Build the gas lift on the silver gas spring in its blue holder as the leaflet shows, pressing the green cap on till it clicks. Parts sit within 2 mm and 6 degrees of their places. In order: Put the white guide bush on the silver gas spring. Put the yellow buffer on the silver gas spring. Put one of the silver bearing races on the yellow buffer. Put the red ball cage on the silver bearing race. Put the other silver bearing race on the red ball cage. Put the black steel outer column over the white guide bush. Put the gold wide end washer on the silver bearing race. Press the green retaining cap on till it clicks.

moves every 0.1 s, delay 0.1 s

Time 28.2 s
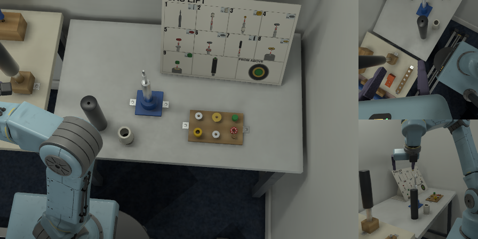C571 R396766352548582532557499418072e448710309

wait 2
R501502500499501500500
R503504499499503501500
R504506499498505501500e500500499
R506508498497507501500e498499498
R506510498496509501500e498499499
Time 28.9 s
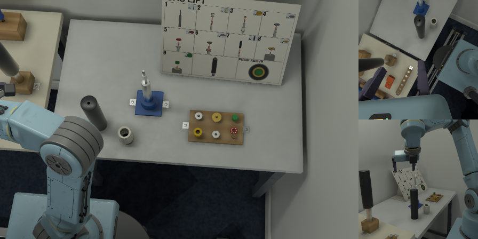C571 R398769352549583526551497414072e447710309

R508512498496511502500e499499500
R509514496495514502500e499499500
R511515495494516502500e499500500
R512516494494518503500e499500499
R512516493494521503500e499499499
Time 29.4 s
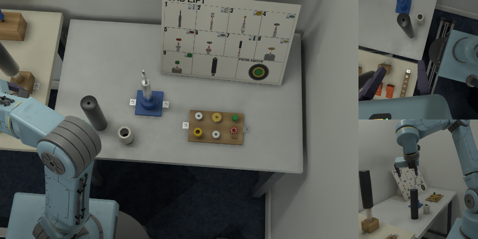C571 R404777349549587501523489403072e447710309

R512517492494523503500e499499499
R512518491493525503500e499500499
R512517490493527502500e499500499
R511516489493529502500e499499499
R510515489494532502500e499498498
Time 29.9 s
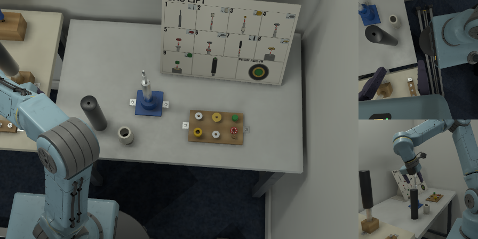C571 R410786344538588471479477405072e446709309

R509514490494534501500e499499498
R507513491493536501500e499500498
R505512492494536501500e499499497
R505510494494538500500e500498497
R504509497493540499500e500499497
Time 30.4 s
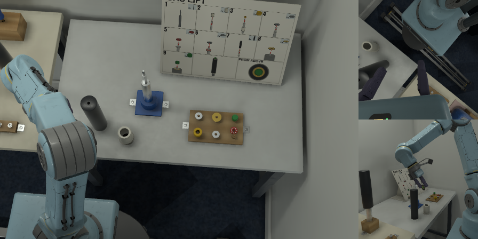C571 R414793339503582443421467448072e446709307

R504508500493541498500e500499496
R504507502493542498500e500499495
R505505506493543498500e500498495
R506504510493543498500e500498495
R508504513493543498500e500498495
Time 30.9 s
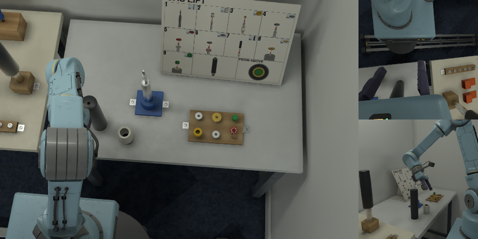C571 R417797342459575448409468525072e446708305

R510503515493543499500e500498494
R513502517492542499500e500498494
R517501519492542499500e500499494
R521500520492541500500e500498493
R524499520493540501500e500498493
